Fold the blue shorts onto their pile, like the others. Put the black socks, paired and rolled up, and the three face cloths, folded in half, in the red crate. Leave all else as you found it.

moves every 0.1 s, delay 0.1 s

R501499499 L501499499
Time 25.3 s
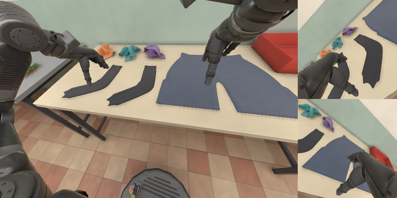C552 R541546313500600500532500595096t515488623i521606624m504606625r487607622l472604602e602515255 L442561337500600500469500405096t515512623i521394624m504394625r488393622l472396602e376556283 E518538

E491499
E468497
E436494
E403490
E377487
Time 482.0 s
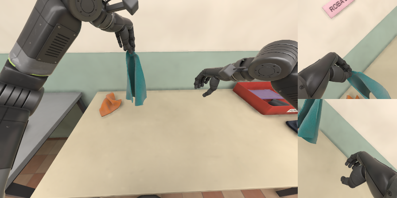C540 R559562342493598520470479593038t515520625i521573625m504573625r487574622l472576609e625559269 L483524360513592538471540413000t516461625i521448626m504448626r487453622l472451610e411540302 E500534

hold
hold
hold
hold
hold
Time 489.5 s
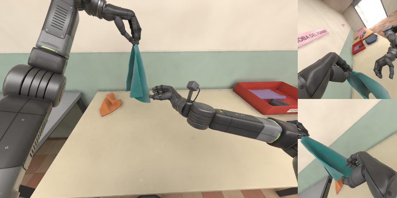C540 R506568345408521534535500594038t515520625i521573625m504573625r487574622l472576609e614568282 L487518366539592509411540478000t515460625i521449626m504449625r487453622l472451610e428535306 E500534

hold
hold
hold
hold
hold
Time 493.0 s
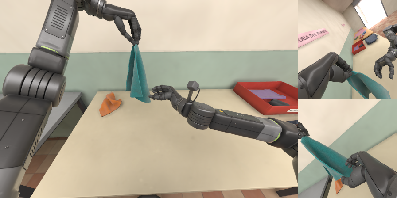C540 R506568345408521534535500594038t515520625i521573625m504573625r487574622l472576609e614568282 L487518366539592509411540478000t515460625i521449626m504449625r487453622l472451610e428535306 E500534

hold
hold
hold
R494500499500499500500
R487501500500497501500e492511506
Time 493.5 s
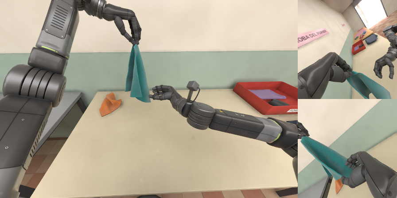C540 R504569345408521533534500594038t515520625i521573625m504573625r487574622l472576609e614569282 L487518366539592509411540478000t515460625i521449626m504449625r487453622l472451610e428535306 E500534

R482502500501495502500e488518507
R479503501501494502500e486521507
R477503501501495502500e483520509
R476503502500496501500e481516511
R477503503500498501500e480511513
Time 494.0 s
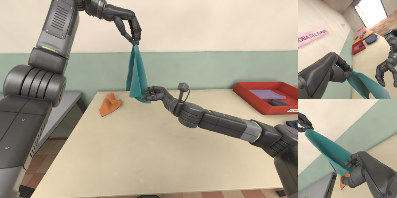C540 R494571346405518525526500597038t515520625i521573625m504573625r487574622l472576609e606578287 L487518366539592509411540478000t515460625i521449626m504449625r487453622l472451610e428535306 E500534

R478502503
R481503503
R485502502
R492501501
hold
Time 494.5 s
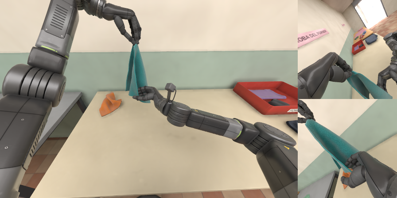C540 R486572348405517525525500597038t515520625i521573625m504573625r487574622l472576609e598581292 L487518366539592509411540478000t515460625i521449626m504449625r487453622l472451610e428535306 E500534

hold
hold
L500499499
hold
hold
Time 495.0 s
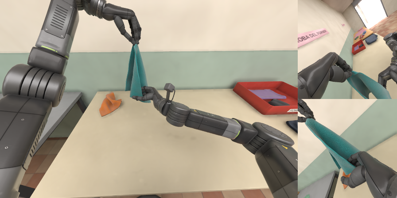C540 R486572348405517525525500597038t515520625i521573625m504573625r487574622l472576609e598581292 L487518366539592509411540478000t515460625i521449626m504449625r487453622l472451610e428535306 E500534

hold
hold
R500498500t500505500i500497500m500496500r500495500l500496500
Rt500506500i500496500m500495500r500494500l500495500
R500499501t500506500r500494500l500495500
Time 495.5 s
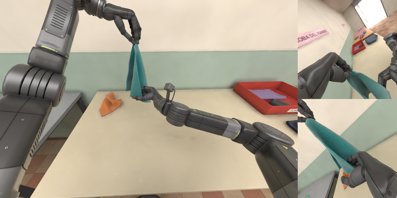C540 R486572348405517525525500597032t515524625i521571625m504570625r487570622l472573609e598581292 L487518366539592509411540478000t515460625i521449626m504449625r487453622l472451610e428535306 E500534

R500499501t500505500i500496500m500495500r500494500l500495500
Rt500505500i500496500m500495500r500494500l500495500
Rt500505500i500496500m500495500r500494500l500495500
Rt500505500i500496500m500495500r500494500l500495500
Rt500505500i500496500m500495500r500494500l500495500
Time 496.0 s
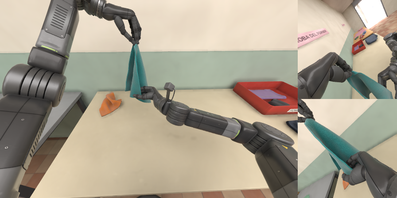C540 R486572349405517525525500597017t515532625i521565625m504562625r487560622l472565609e598581292 L487518366539592509411540478000t515460625i521449626m504449625r487453622l472451610e428535306 E500534

Rt500505500i500496500m500495500r500494500l500495500
Rt500505500i500496500m500495500r500494500l500495500
Rt500505500i500496500m500495500r500494500l500495500
Rt500505500i500496500m500495500r500494499l500495500
Rt500505500i500496500m500495500r500494499l501495500
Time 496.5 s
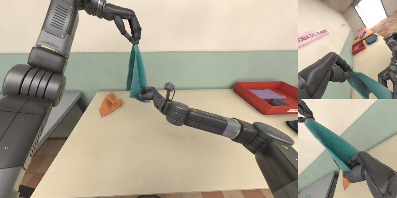C540 R486572349405517525525500597004t515538625i521559625m504555625r487552622l472558609e598581292 L487518366539592509411540478000t515460625i521449626m504449625r487453622l472451610e428535306 E500534

Rt500505500i500496500m500495500r500495500l501494500
Rt500506500i500495500m500495500l500495500
Rt500507499i500495500m500494499l500495500
Ri500494500m500493499l500496500
Rt500503498i500493499
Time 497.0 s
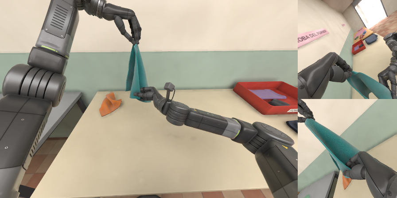C540 R486572349405517525525500597000t516539626i521555627m504551627r487547622l472550609e598581292 L487518366539592509411540478000t515460625i521449626m504449625r487453622l472451610e428535306 E500534

Ri500492498m500497498
Rt500511497i499494498m500495497
Rt501525492i498489496m501493496
R503498499500500498500t503537484i498483492m501489494 L498499498500499500500
R507496499501499495500t504540480i498480490m501488493 L496499498500496500500
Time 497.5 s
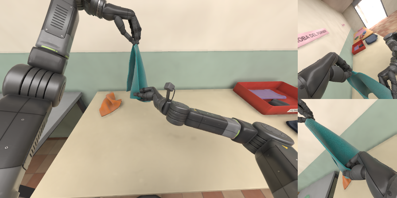C540 R486572349405518525525500597000t515540626i520553626m504550627r487547622l472549609e599580292 L487518366539592509411540478000t515460625i521449626m504449625r487453622l472451610e428535306 E500534

R511494499502499493500 L494500497500494499500
R512494498503499492500 L493501496500494499500
R513494498503499491500e512477497 L493502495500493499500
R513493499503499490500 L493502496500492500500
R515491500503499489500 L492502495500492500500
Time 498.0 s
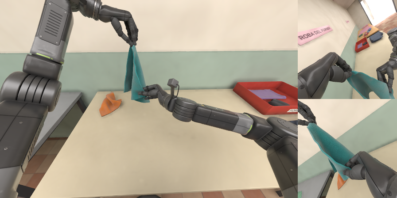C540 R493570349408531525523492597000t516541626i521554626m504550626r487547622l472549609e605570290 L483519365538591514415541467000t515460625i521449626m504448626r487453622l472451610e421541305 E500534

R516491499503499488500 L492503495500491499500e482508496
R517490499504499488500 L492503495500490499500
R517489499504498487500 L492503494500490499500
R517489499504498486500 L492504494500490499500
R518488500504499485500 L492505494499489499500
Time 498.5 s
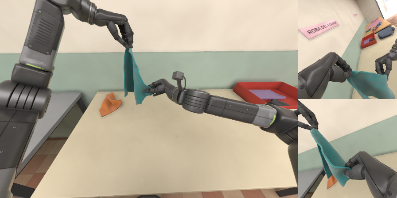C540 R502566349417549525518481597000t516541625i522554626m504550626r487547622l472549609e611557287 L479521363536591520422542453000t515460625i521449626m504448626r487453622l472451610e412546303 E500534

R518487500504499485500 L492506494499489499500
R518486500504498485500e506471491 L492505493500488499500
R518485500504498484500 L493507493500488500500
R517484500505498484500 L494507493500488500500
R515484500505499485500 L494508493500488499500
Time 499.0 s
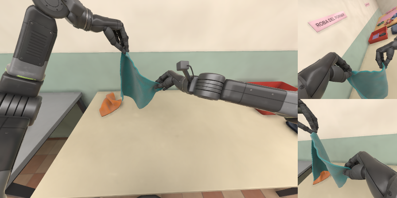C540 R512560350432568527508470595000t516541625i522554626m504550626r487547622l472549609e615544282 L475525361532591527435542437000t515460625i521449626m504448626r487453622l472451610e404550300 E500534

R515484501504499485500 L495509493500488499500
R514483501504498485500 L496510493499489499500
R513483501504498485500 L497510493499489499500
R512484501504499485500 L498510492500489500500
R510484501504499485500e497481496 L499510492500489500500
